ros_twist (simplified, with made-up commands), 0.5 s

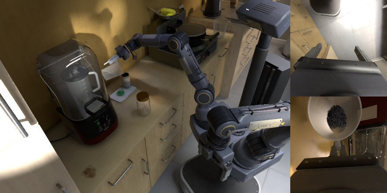R 460 -649 251, 93 3 -37, -4 100 0, 7. L 384 226 263, 0 0 -100, 0 100 0, 110. Base. Camera 732 514 957, -29 -70 -66, -89 44 -8

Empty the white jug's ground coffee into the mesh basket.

right_twist: {linear: {x: -0.058, y: -0.001, z: 0.006}, angular: {x: 0.00, y: -0.43, z: 0.01}}
right_gripper: {position: 0.000}
left_twist: {linear: {x: 0.000, y: 0.000, z: 0.000}, angular: {x: 0.00, y: 0.00, z: 0.00}}
left_gripper: {position: 0.110}
cmd_vel: {linear: {x: 0.000, y: 0.000}, angular: {z: 0.000}}
